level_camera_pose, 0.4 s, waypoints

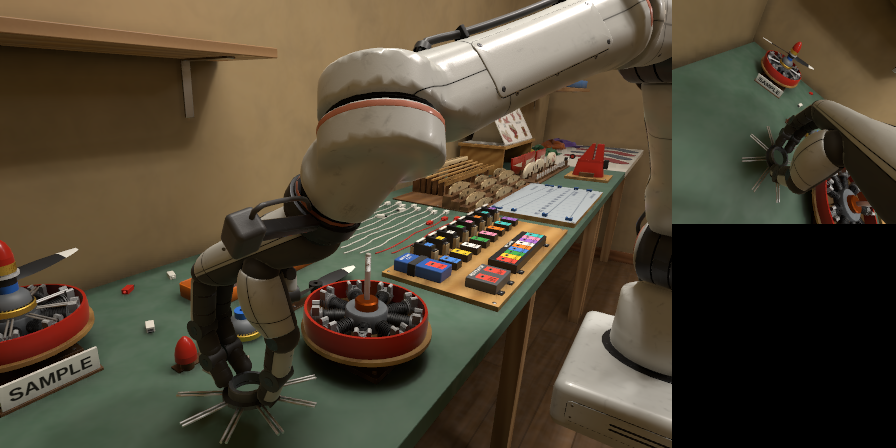R -85 278 373, 0 100 1, -78 0 63, 34, tips 21 38 176, 34 94 178, 8 94 178, -14 60 80, -31 60 72. Base. Camera 334, 0 29 96, 100 -1 0
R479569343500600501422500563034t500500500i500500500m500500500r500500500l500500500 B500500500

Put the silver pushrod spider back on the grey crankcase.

R496544363500600503423498564019t501511497i499494498m501495498l501500500
